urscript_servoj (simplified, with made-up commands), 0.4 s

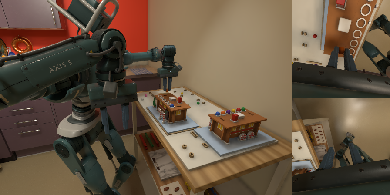R joints 101 77 -77 131 108 -106 -74, 310 -300 223, 0 0 -100, -76 -65 0, 40. L joints 89 55 -77 123 -85 100 13, 374 210 167, 0 1 -100, -82 -57 -1, 16. Torso joints 425. Base. Camera 483 -604 446, -26 89 -38, 96 28 0
right: servoj([1.7641, 1.3488, -1.3435, 2.2793, 1.8805, -1.8556, -1.2934])
right: rq_move(162)
left: servoj([1.5498, 0.9680, -1.3516, 2.1385, -1.4762, 1.7514, 0.2185])
left: rq_move(218)
set_torso([0.425])
set_base([0.000, 0.000, 0.0000])

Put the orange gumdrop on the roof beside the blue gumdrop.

right: servoj([1.7657, 1.3479, -1.3422, 2.2785, 1.8834, -1.8573, -1.2924])
left: servoj([1.5802, 0.6553, -1.3735, 1.9760, -1.4872, 1.7545, 0.3692])
left: rq_move(224)
set_torso([0.424])
set_base([0.000, 0.000, -0.0005])
